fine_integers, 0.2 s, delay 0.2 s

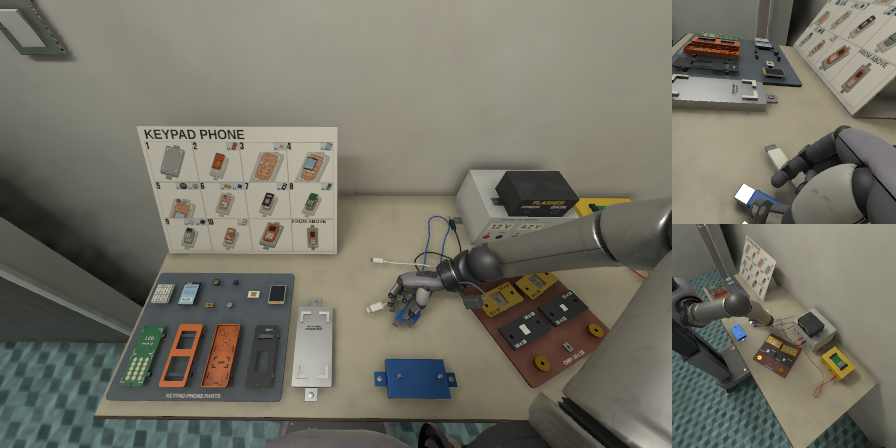R 328 -136 19, -51 34 -79, 55 84 0, 7, tips 15 25 104, 13 55 105, 6 35 60, -8 34 54. Base. Camera 125 -2 587, 61 0 -79, 0 -100 0
32821,-13553,1936,-7110,-23941,-2481,724,1545,2517,10367,1286,5455,10477,563,3547,5957,-825,3378,5351,0,0,0

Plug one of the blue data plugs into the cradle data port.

32849,-13614,1995,-7110,-23959,-2499,1360,1054,1999,10501,1278,5643,10506,557,3662,6218,-826,3422,5588,-3,-2,-1
